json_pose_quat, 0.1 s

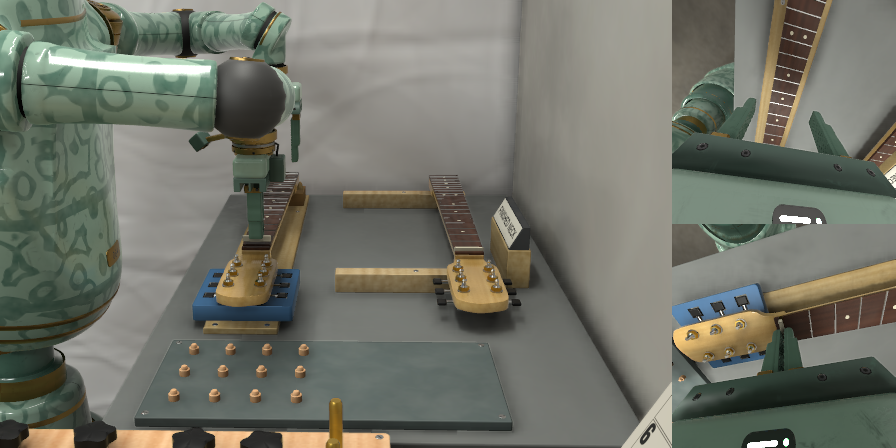R 343 94 74, 0 1 -100, 1 100 1, 4. L 343 314 141, 0 0 -100, 100 0 0, 75. Base. Camera 502 -1183 469, -3 96 -29, 100 3 -1
{"right": {"position": [0.343, 0.094, 0.074], "rotation": [0.000, -0.005, -1.000, -0.004], "gripper": 0.004}, "left": {"position": [0.343, 0.314, 0.141], "rotation": [0.001, -0.708, -0.706, -0.002], "gripper": 0.075}, "base": [0.000, 0.000, 0.000]}

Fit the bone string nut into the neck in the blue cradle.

{"right": {"position": [0.343, 0.094, 0.084], "rotation": [0.001, 0.091, -0.996, -0.003], "gripper": 0.000}}
